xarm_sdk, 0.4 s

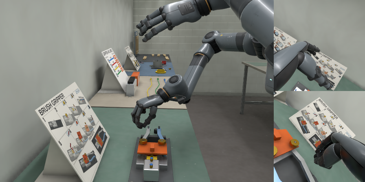R 585 -200 113, 31 1 -95, 91 28 30, 12, tips 16 29 123, 24 58 125, 6 58 124, -14 43 56. L 540 2 501, 48 -68 -55, -80 -60 4, 96, tips 17 13 122, 29 -106 123, 6 -107 125, -18 -107 121. Base. Camera 599 853 505, 0 -97 -23, -100 0 0
right.set_servo_cartesian([585.0, -199.9, 112.8, 162.3, 4.7, 105.9])
right.set_gripper_position(109)
right.move_thumb(15.8, 29.3, 123.2)
right.move_index(24.5, 58.1, 124.6)
right.move_middle(5.6, 58.2, 124.2)
right.move_ring(-13.5, 42.6, 56.2)
left.set_servo_cartesian([540.0, 2.1, 500.8, 175.3, -56.6, -49.0])
left.set_gripper_position(850)
left.move_thumb(16.8, 12.6, 122.0)
left.move_index(29.1, -106.0, 123.5)
left.move_middle(5.6, -106.9, 124.6)
left.move_ring(-18.0, -107.0, 121.0)
base.move(0.0, 0.0, 0.0)

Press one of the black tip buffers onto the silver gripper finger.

right.set_servo_cartesian([556.1, -291.6, 107.4, 175.5, 2.8, 106.6])
right.set_gripper_position(2)
right.move_thumb(19.2, 54.0, 114.5)
right.move_index(23.5, 44.9, 119.5)
right.move_middle(5.6, 47.1, 118.4)
right.move_ring(-13.3, 41.9, 56.9)
left.set_servo_cartesian([539.8, 2.3, 500.6, 175.4, -56.5, -48.9])
